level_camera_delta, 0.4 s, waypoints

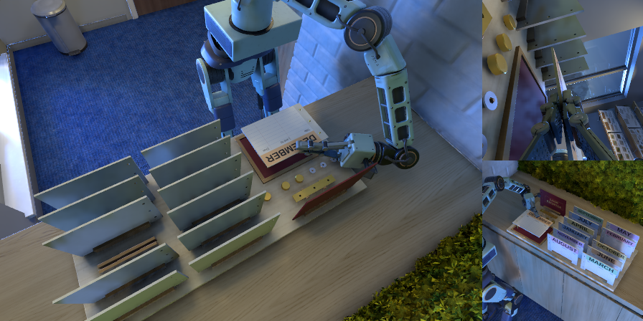R 190 602 383, -100 0 7, 0 -100 0, 3. Base. Camera 687, 2 87 49, 100 -3 0

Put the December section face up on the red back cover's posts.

R500511500499500492497 B500500500
